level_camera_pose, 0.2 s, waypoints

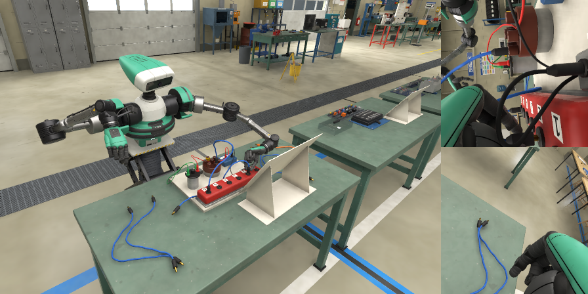R -364 597 947, 1 100 0, 52 -1 -85, 16, tips 15 25 124, 16 68 125, 6 44 74, -10 40 66, -21 39 60. L 181 807 1244, -22 54 -81, 97 20 -13, 3, tips 13 -35 125, 16 -60 127, 7 -45 63, -10 -43 56, -22 -41 51. Base. Camera 917, 2 48 88, 100 -4 0
R409649487501600500552499415016t500500500i500500500m500500500r500500500l500500500 L545702561478554419597520487003t500500500i500500500m500500500r500500500l500500500 B500500500

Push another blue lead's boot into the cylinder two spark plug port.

R409649487501600500552499415015 L546703561480554418597520490000t503487496i502516495l501500500 B500501500
